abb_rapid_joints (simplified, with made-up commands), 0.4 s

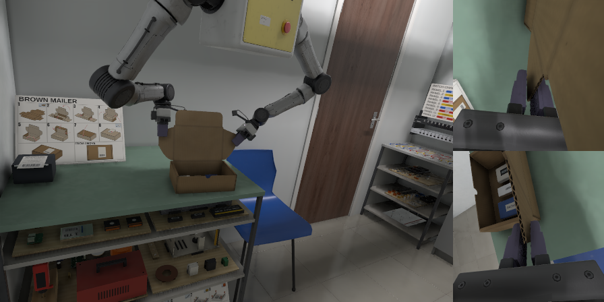R joints -16 55 -56 114 50 -17 -21, 151 -175 982, 17 70 -69, 85 -47 -26, 10. L joints 22 28 -65 104 41 -100 -51, 303 123 1008, -24 11 -97, -88 41 26, 10. Torso joints 668. Base. Camera -653 741 1332, 65 -70 -31, -70 -71 13
T_ROB_R: MoveAbsJ [-15.5,55.2,-55.8,113.9,49.5,-16.7,-21.4], v10, fine, tool0;
T_ROB_R: g_MoveTo 10.0;
T_ROB_L: MoveAbsJ [22.2,28.0,-65.2,103.8,41.1,-99.8,-51.3], v10, fine, tool0;
T_ROB_L: g_MoveTo 9.9;
Set_torso [668.3];
Set_base [0.0,0.0,0.0];

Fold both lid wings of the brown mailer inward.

T_ROB_R: g_MoveTo 0.0;
T_ROB_L: g_MoveTo 0.0;
